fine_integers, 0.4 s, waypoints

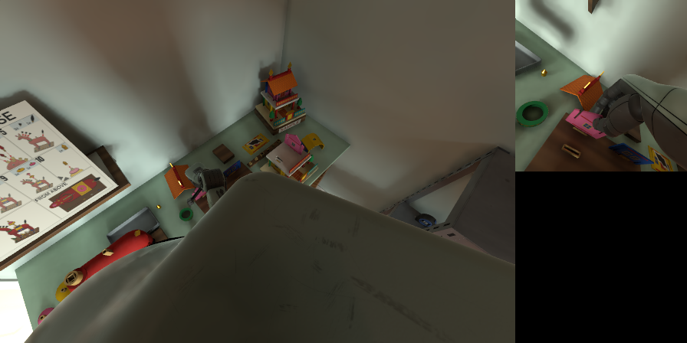R 448 -298 111, 7 -3 -100, 92 -38 7, 7, tips 19 43 148, 31 68 150, 8 70 150, -14 48 80. Base. Head -66 61. Camera 57 -60 909, 20 -44 -87, -91 -41 0
44759,-29798,11086,25637,17098,658,720,1950,4254,14849,3083,6816,14970,791,6951,14966,-1374,4801,7970,0,0,0,-11516,10634

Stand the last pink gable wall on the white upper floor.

44791,-29803,10750,25618,17074,671,0,1955,4344,14858,3090,6120,14983,793,6162,14980,-1377,4800,7981,-2,1,0,-11511,10635
